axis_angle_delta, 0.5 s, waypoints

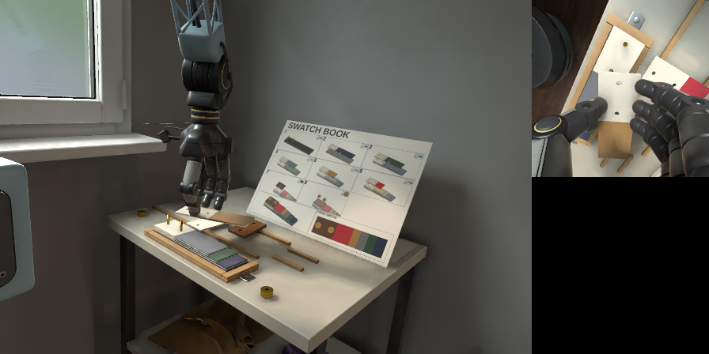R 669 184 895, 0 1 -100, 96 29 0, 33, tips 0 -30 176, 30 27 178, 0 27 177, -30 26 178. Camera 70 -338 1158, 83 50 -24, 53 -84 9

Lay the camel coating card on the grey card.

position: -2.1 4.6 -0.8; rotation: -0.02 -0.01 -1.00 23.4; gripper: 1.8; thumb: 0.0 2.0 -0.7; index: 0.0 -1.0 -0.3; middle: 0.0 -0.8 -0.2; ring: 0.0 -1.1 -0.3
